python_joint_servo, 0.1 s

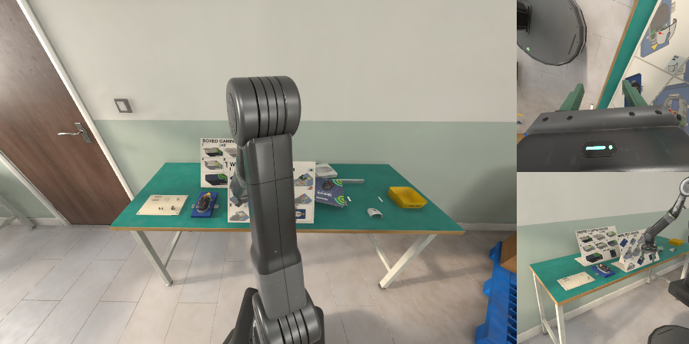R joints -34 28 112 -8 40 -86, 407 129 85, 5 -7 -100, 82 58 0, 72. Torso joints 408. Base. Head 14 34. Camera -83 23 687, 80 20 -57, 25 -97 0
arm.servo_j([-0.585, 0.493, 1.949, -0.137, 0.703, -1.496])
arm.gripper.move(0.072)
torso.move(0.408)
base.move(0.000, 0.000, 0.000)
head.move(0.249, 0.601)

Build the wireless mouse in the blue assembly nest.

arm.servo_j([-0.431, 0.478, 1.962, -0.094, 0.706, -1.517])
